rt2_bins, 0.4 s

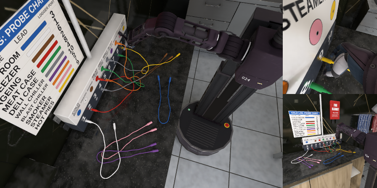R 71 -750 59, 31 -46 -83, -95 -13 -28, 14, tips 13 21 91, 14 58 92, 5 37 56, -8 35 49, -18 34 45. Base. Camera 758 -249 903, -43 -25 -87, -45 89 -3

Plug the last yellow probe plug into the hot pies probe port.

0 115 186 145 128 128 128 213 128 128 128 128 127 128 128 128 132 128 128 130 128 128 129 128 128 128
